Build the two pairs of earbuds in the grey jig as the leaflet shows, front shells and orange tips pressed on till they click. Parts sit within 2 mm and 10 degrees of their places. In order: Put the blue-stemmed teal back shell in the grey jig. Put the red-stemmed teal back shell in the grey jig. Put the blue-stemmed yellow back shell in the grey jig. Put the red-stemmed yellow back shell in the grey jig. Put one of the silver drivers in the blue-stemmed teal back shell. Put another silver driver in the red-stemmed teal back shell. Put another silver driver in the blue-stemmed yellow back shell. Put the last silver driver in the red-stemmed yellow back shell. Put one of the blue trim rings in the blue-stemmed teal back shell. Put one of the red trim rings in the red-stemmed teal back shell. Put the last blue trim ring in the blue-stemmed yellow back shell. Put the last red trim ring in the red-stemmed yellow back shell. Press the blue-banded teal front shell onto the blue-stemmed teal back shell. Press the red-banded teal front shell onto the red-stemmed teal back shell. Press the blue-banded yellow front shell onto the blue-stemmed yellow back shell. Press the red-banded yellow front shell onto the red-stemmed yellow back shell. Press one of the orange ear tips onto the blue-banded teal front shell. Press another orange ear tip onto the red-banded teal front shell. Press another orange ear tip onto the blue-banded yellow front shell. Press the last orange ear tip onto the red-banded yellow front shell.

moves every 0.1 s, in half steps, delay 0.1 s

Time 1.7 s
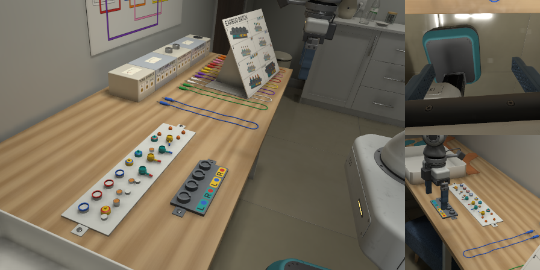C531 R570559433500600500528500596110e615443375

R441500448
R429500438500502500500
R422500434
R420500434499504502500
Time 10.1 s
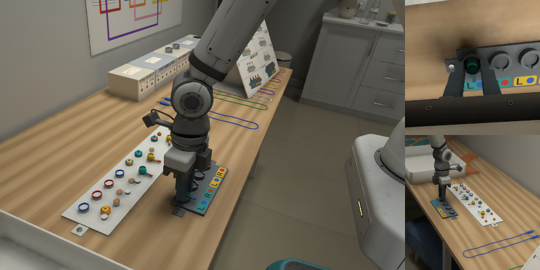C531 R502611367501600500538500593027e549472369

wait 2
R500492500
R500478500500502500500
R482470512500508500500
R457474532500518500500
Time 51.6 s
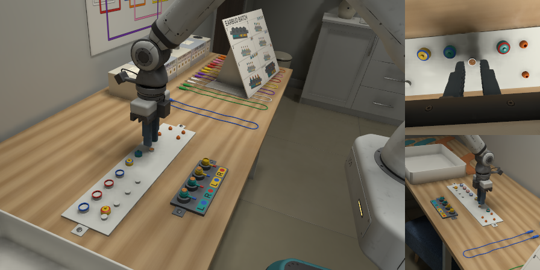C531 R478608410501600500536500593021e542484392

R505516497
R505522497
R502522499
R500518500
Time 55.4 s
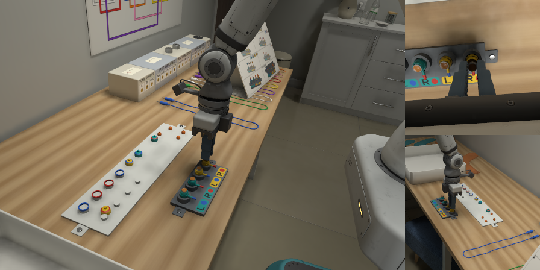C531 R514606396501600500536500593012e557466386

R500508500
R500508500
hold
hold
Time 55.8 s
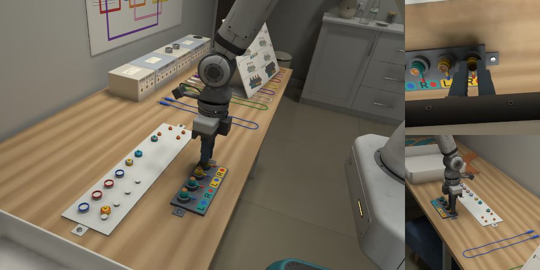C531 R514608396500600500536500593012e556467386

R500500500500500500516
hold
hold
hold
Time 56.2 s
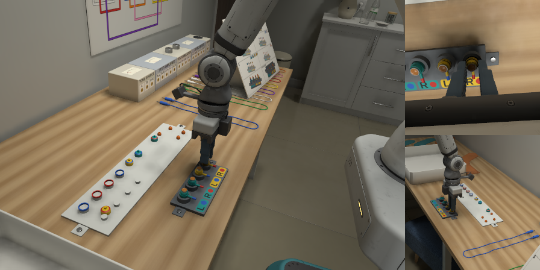C531 R514608396500600500536500593025e556467386

hold
hold
R500498500
R494488498
R485478496
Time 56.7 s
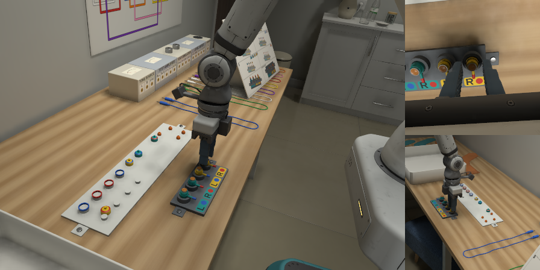C531 R513607396500600500536500593028e557467386

R460480487
R435488481
R417496476
R410498474
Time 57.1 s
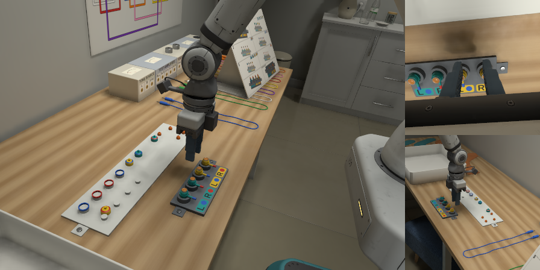C531 R501604393501600500536499593028e553469383

R406500471
R406500471
R406500471
R408500474
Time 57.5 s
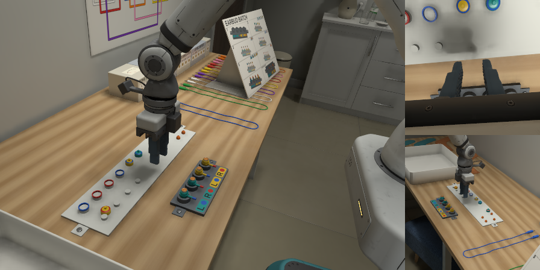C531 R481604387501600500536499593028e544478380

R413504475
R427508479
R452516485
R477520492
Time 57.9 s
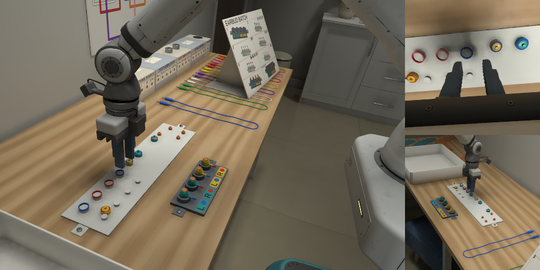C531 R466605383501600500536499593028e537486378

R492512498
hold
hold
hold
R500508500
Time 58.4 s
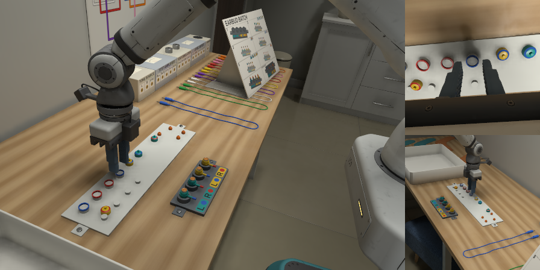C531 R464608383501600500536499593028e535490377

R500516500
R500520500
R500516500
R500512500
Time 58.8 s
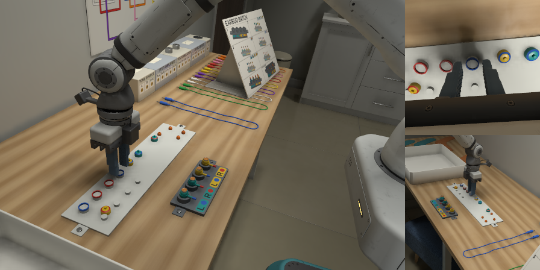C531 R464611383501600500536500593028e534492377

R500508500
hold
hold
hold
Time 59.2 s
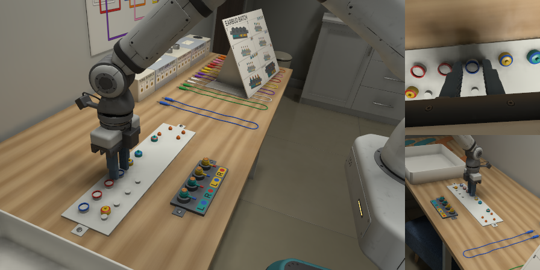C531 R464612383500600500536500593028e533492377

R500498500500500500488
hold
hold
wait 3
R501492498500500500496
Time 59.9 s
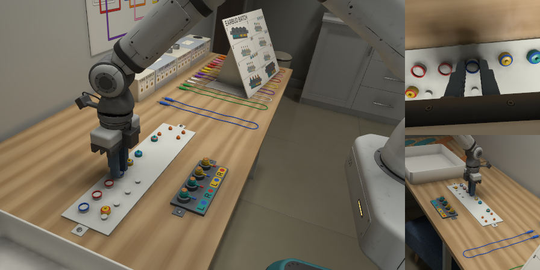C531 R464612383500600500536500593019e533492377

R502478499
R514462495
R537450487
R560454474
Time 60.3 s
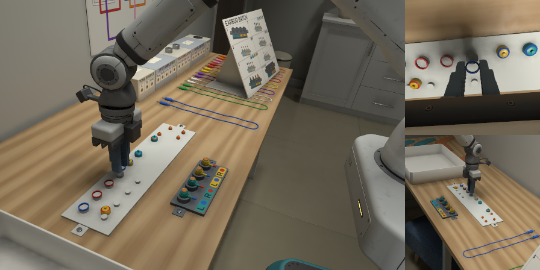C531 R466607382500600500536500593019e535489377

R583472468
R594490465
R596498463
R593500462
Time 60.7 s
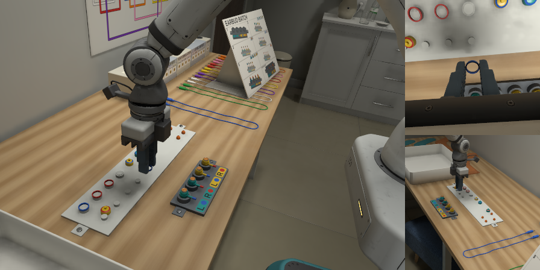C531 R486602374500600500536500593019e548473372

R586502464
R569506474
R546510483
R523510491
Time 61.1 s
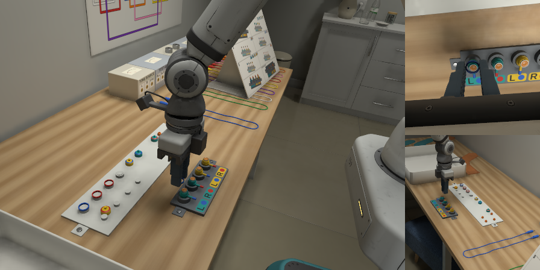C531 R501603368500600500536500593019e553468369

R507506496
hold
hold
hold
R500508500
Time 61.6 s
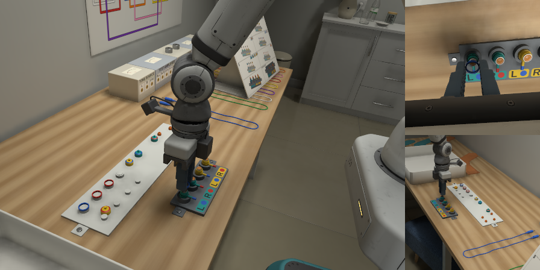C531 R502604367500600500536500593019e553468369

R500518500
R500520500
R500514500
R500510500
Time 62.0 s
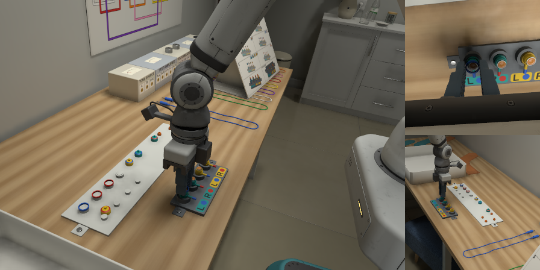C531 R502607367501600500536500593019e551470369

R500510500
R500508500
R500506500
R502504501
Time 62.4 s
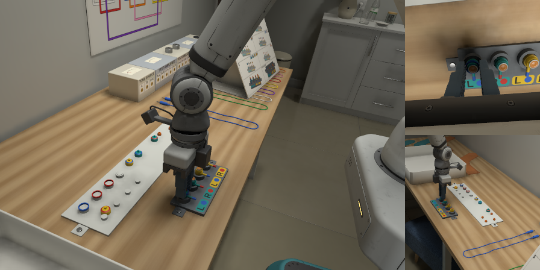C531 R502609367501600500536500593019e550471369

hold
hold
hold
R500500500500500500510
R500500500500500500509
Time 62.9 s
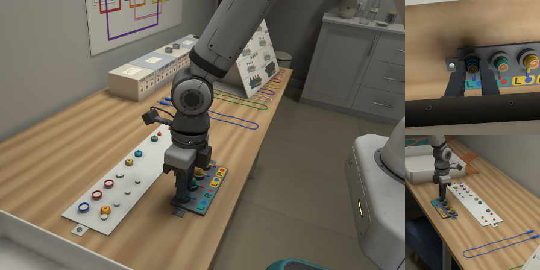C531 R502609367500600500536500593019e550471369

hold
hold
R500498500
R498486501
R489474501
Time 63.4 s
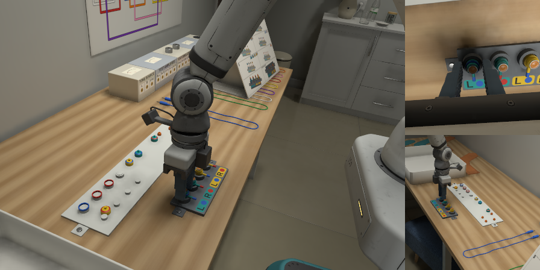C531 R502609367501600500536500593028e550471369

R462472504
R433480510
R412492512
R403498514
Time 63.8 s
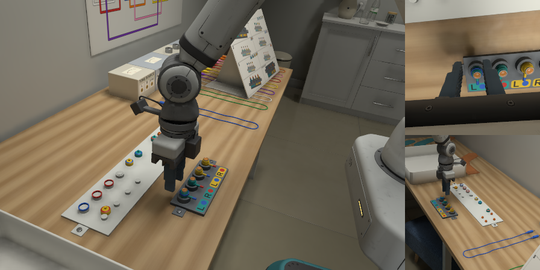C531 R492604369501600500536500593028e547473370

R399500513
R401500514
R408504513
R420508512
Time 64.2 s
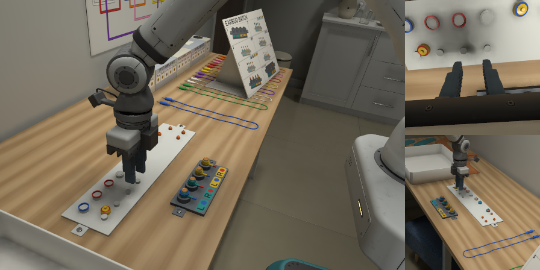C531 R471604372501600500536499593028e538485372

R447516507
R472520503
R491512502
R498504501
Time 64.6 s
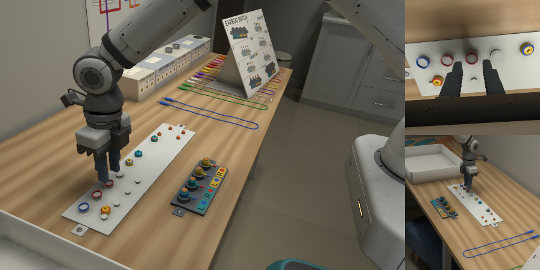C531 R461607373501600500536499593028e534491372

hold
hold
R500506500
R501514498
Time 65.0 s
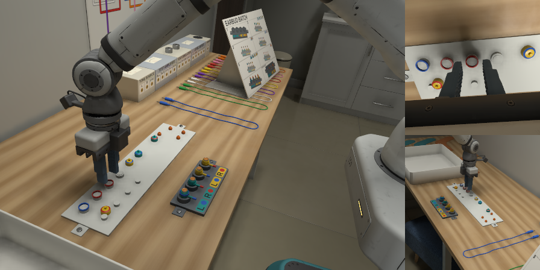C531 R461608374501600500536500593028e533492372

R501518498
R500518500
R500512500
R500508500
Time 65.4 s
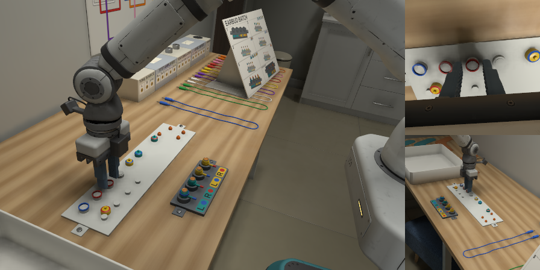C531 R460612374501600500536500593028e532494372

hold
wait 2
R500500500500500500488
hold
hold
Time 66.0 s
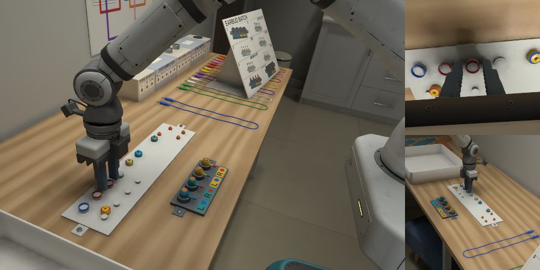C531 R460612373501600500536500593026e532495372

hold
hold
hold
R502490501500500500496
R504474501
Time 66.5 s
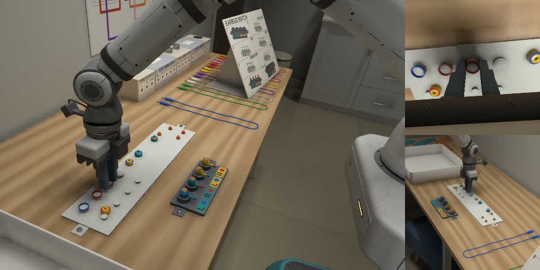C531 R460612373501600500536500593019e532495372

R520458501
R548450504
R577456508
R597474509
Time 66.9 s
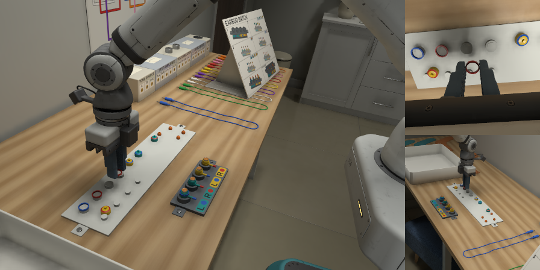C531 R467604374500600500536500593019e537487372

R607492509
R611498510
R607498511
R601500510
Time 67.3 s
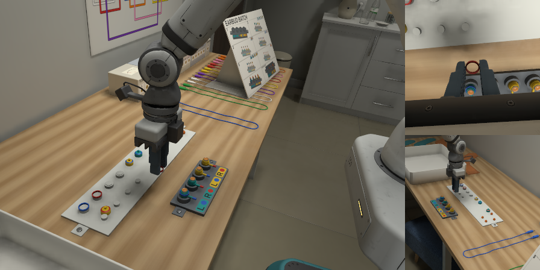C531 R490602376500600500536500593019e548473373

R581506507
R552512505
R526512503
R510506501
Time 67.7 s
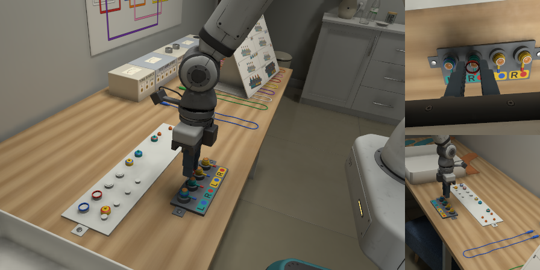C531 R505603377500600500536500593019e555466374

hold
hold
hold
R500510500
R502518501
